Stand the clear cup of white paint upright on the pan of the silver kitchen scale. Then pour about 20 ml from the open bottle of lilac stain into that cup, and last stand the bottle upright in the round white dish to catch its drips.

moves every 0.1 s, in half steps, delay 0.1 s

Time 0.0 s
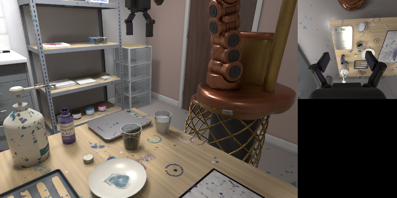C521 R490511431500600500566500425096e543437454

hold
R504508499
R512522496
R523544489499500502500
R532566481497500503500
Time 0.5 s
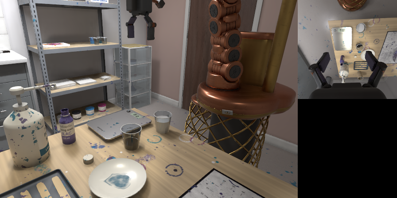C521 R493516430500600500566500425096e546438452

R544584477497500503500
R545590475496500505500
R545592475
R544594477497500503500
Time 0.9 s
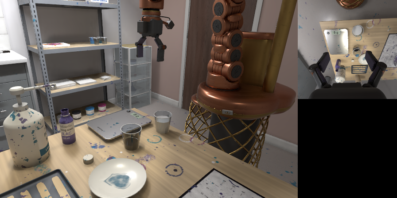C521 R503539424497600498566500425096e552443447

R544596477496500505500
R541594478496500505500
R537592479496500505500
R532592481497500503500
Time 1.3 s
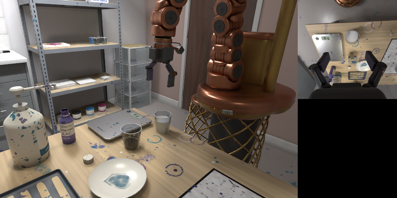C521 R512559420494600495566500425096e553452441

R524576485
R514554490497500501500
R506528494
hold
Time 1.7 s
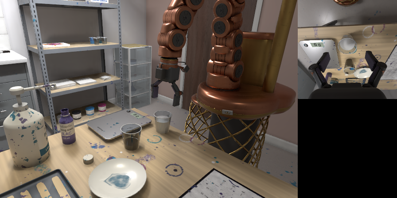C521 R515570418493600494566500425096e551458437

hold
hold
R501500503
hold
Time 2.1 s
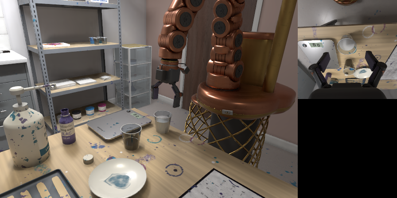C521 R515569418493600494566500425096e551458438

R501500503
hold
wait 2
R500508500
R498518499
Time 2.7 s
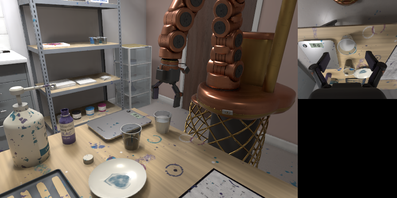C521 R515570418493600494566500425096e551458438

R496534499
R496546499
R495552496
R495548496
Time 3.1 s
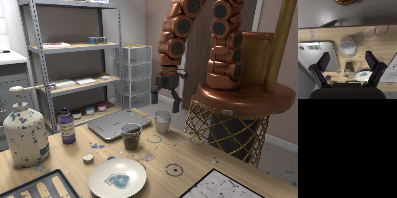C521 R514578418494600494566500425096e545464435

R497536497
R496522499
R498510499
hold
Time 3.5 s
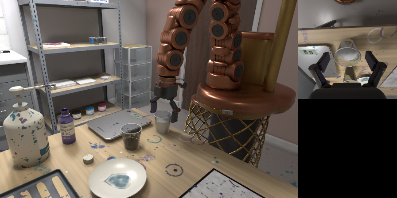C521 R513585417494600494566500425096e542468433

R500500500500500500466
hold
hold
hold
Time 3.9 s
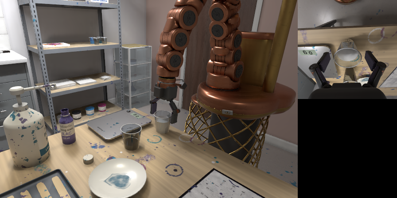C521 R513585417494600494566500425089e542468433

hold
hold
hold
hold
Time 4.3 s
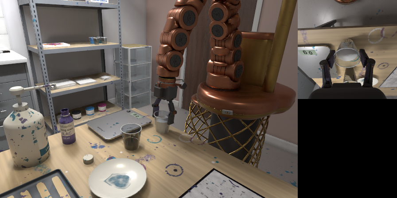C521 R513585417494600494566500425066e542468433

hold
hold
R498492499
R493484502
R482472504
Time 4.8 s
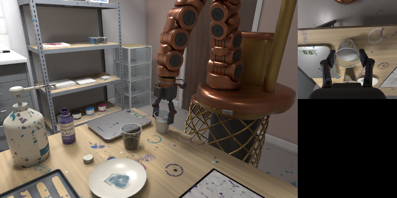C521 R513583417494600494566500425066e542467434

R471462505
R453454507
R439454511
R424462512e466490513
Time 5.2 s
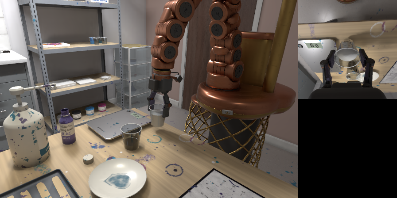C521 R505576419494600494566500425066e539463437

R419472514
R411484513
R410496515
R409504513
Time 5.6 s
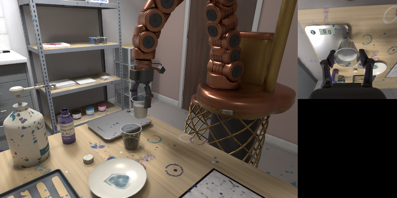C521 R487570421494600494566500425066e527464440

R419512514
R433518511
R447518507
R465514505
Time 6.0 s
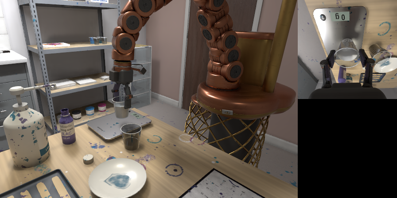C521 R471573424494600494566500425066e514470443

R480512504
R493506502
R498502499
hold
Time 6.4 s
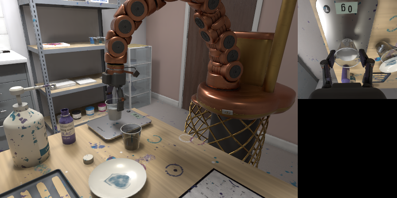C521 R467575425494600494566500425066e512472443

R500498500
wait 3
R499498497
hold
hold
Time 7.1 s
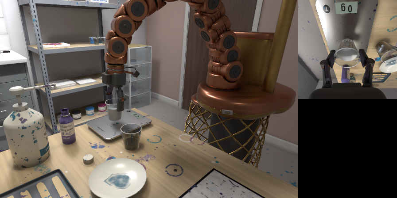C521 R467575424494600494566500425066e512472443

hold
R500504500
R500508500
R500516500
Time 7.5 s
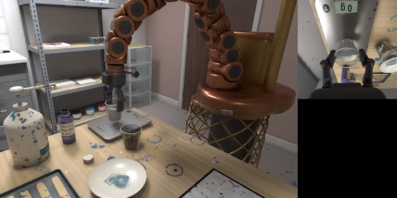C521 R467576424494600494566500425066e512472443

R500520500
R500518500
R502512501
hold
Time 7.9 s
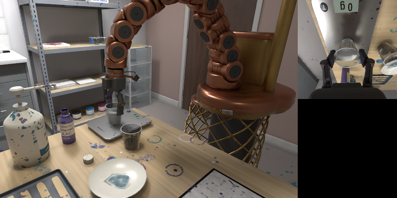C521 R467580424493600494566500425066e511474443

R502502501500500500530
hold
hold
hold
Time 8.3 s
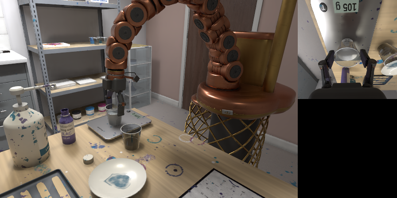C521 R467580424493600494566500425079e511474443

hold
hold
hold
hold
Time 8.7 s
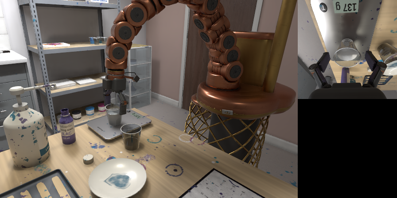C521 R467580424493600494566500425096e511474443

R499490502
R501476503
R499460502495496502500
R496448501492492506500
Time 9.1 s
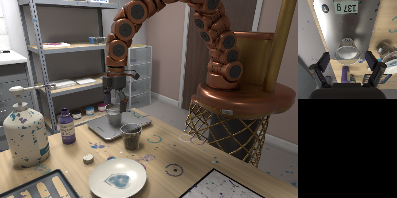C521 R467575425493599493567499426096e512471444

R485446499486486510500
R476454496480482514500
R466466494476480515500
R456472491475480517500
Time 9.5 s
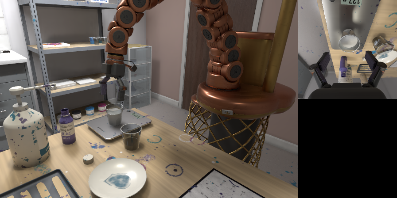C521 R461565424485596475577496437096e513465455

R449480489475480517500
R451484489475480517500
R449490489475480517500
R447494488475480517481
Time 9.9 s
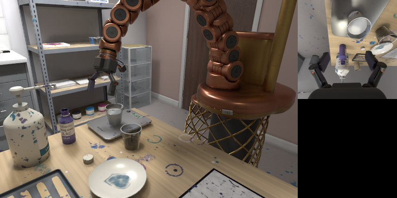C521 R451562422480588458585495448096e506468470

R448500484475480517500
R451502483475480517500
R453506482475480517500
R458512481478484514500
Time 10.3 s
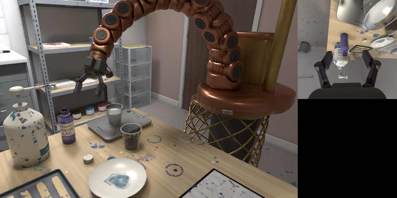C521 R439562417478575438593498464077e499480480

R468514483485490512500
R482514485491494507500
R490504492
hold
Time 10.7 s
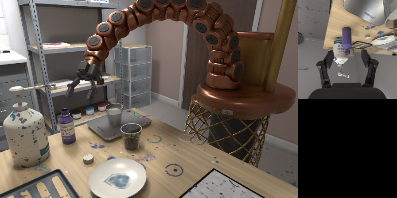C521 R436565415478571433595500468077e496488480

hold
hold
R498506495
R496514488
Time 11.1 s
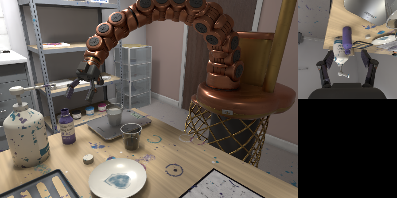C521 R436565415477571433595500468077e496489479

R493524477500498500500
R490532467
R488540462
R486542461
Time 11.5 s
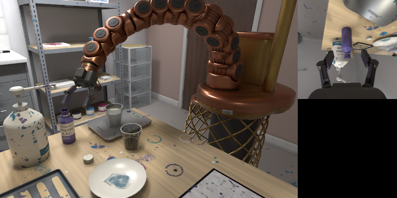C521 R433573407478571433595500469077e493495472

R486542461
R488544462
R487538464
R491534465
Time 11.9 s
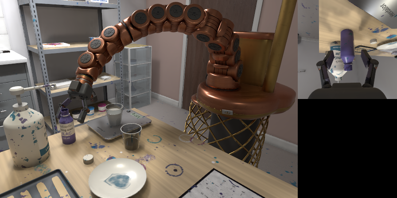C521 R430580400478571433595500469077e491503461

R495530473
R493516483
R496508494
hold
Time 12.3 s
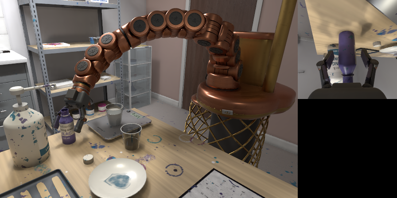C521 R429585396478571433595500469077e491508456

R500500500
R500500500500500500460
R500500500
hold
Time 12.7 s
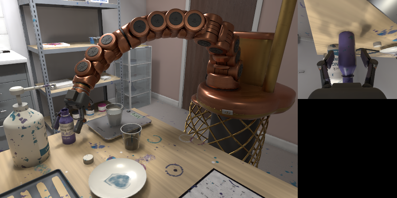C521 R429585396478571433595500469065e491508456

hold
hold
hold
hold
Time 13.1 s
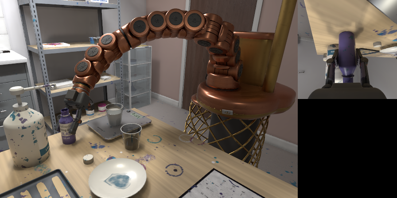C521 R429585396478571433595500469043e491508456

hold
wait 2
R500492500
R501482503502502501500
R506464506504502499500
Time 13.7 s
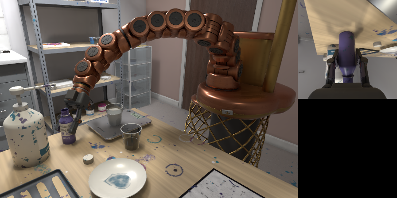C521 R429584396478571433595500469042e491506457

R511448512509502499500
R522436522515506499500
R533434533522508497500
R540432544528510497500
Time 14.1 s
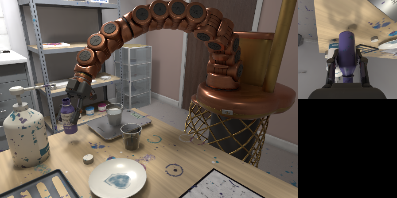C521 R433572399475576440594503465042e495489461

R547442552533510497500
R556452560533510497500
R559460563533512497500
R561470563535512495500e566430462
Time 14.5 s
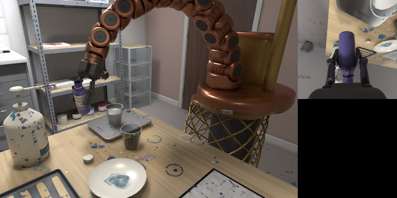C521 R445560413471589464590512458042e506469460

R564478565535512495500e569444454
R566490567535512495500
R566500567534514495500
R559516563534514495500
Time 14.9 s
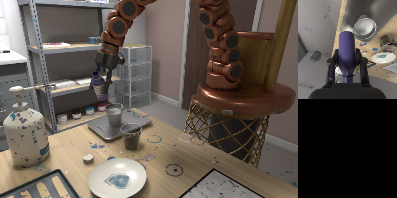C521 R457557426471595487587520454042e521459452

R553534554535512495500
R544544543531510496500
R532546530527510497500
R517540517520508498500
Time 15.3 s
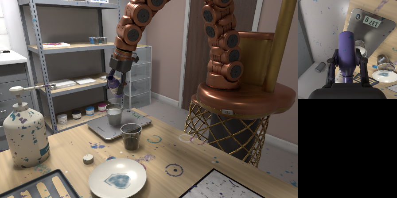C521 R468564437473596511583529452042e528464440

R508528507511504498500
R504514501
R502506501
R503502499502500501500
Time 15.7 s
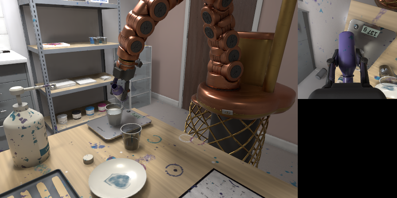C521 R469569439474595519582532452042e528467436

R500500500
R500500500500500500500
hold
hold
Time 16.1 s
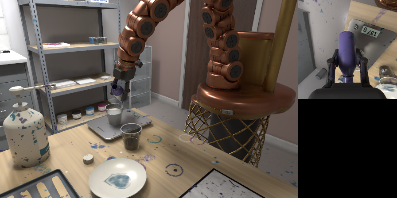C521 R469569439474595519582532453042e528467436

R500504500507500498500
R501508504517500495500
R500516506525500494500
R501520509530500493500
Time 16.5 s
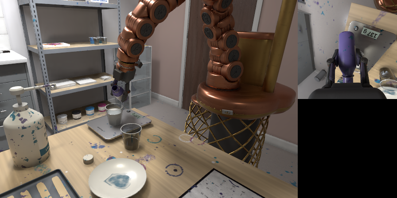C521 R469571439477593530583535456042e527472430

R503514510532500492500
R502504507532500492500
R502500507534500493500
R499494504534500493500
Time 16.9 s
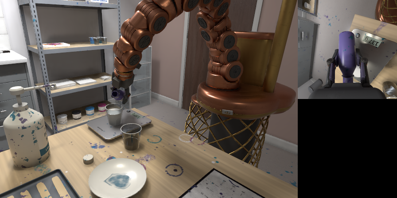C521 R470572441481584551585540466042e526481421

R501494504533500490500
R499496502532500492500
R500494500527500495500
R499496502523502495500
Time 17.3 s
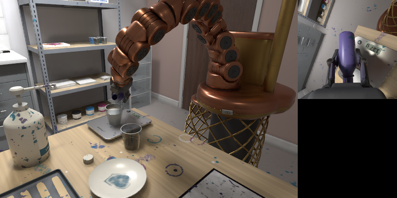C521 R470571441485571569587542475042e522490417

R499496502514502496500
R499500502505500498500
R500500500
hold
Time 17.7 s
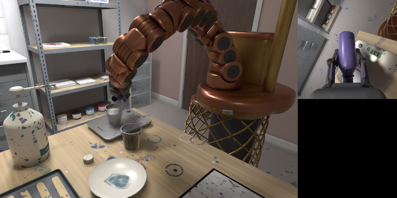C521 R470571442487566574588542478042e520493416

hold
R500498500504500499500
R500498500509500499500
R500498500511500498500
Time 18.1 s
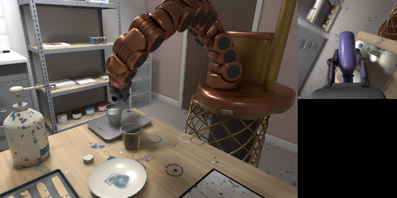C521 R470571442487565575588542478042e520495415

R500496500511500498500
R500496500
R500498500503500499500
hold
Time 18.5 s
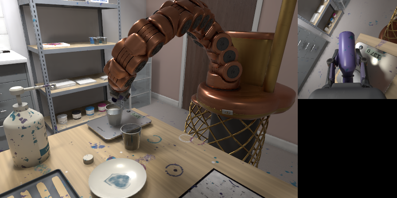C521 R470570441488560579589542481042e519497415

hold
R500496500504500499500
R500494500510500497500
hold
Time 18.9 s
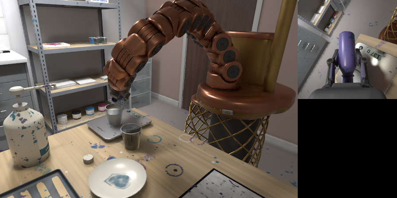C521 R470570441488559580589542482042e518498414

R498500499504502499500
hold
R500500500500500500500
hold
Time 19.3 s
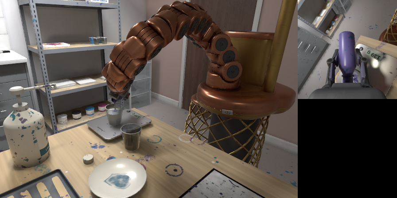C521 R470569441489556582589542483042e517499414

hold
hold
hold
hold
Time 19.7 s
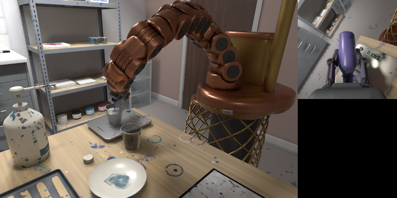C521 R470569441489557582589542483042e517499414

hold
hold
R500498500504500499500
R500498500507500498500e495506490
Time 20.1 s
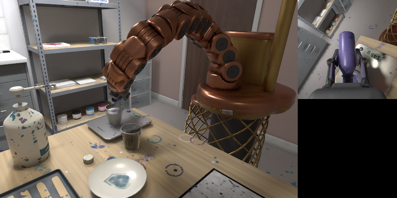C521 R470569441489556582589542483042e517500414

R500498500
hold
hold
hold
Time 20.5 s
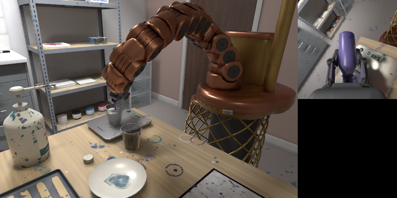C521 R470569441489554583589542484042e517500413

hold
hold
hold
hold
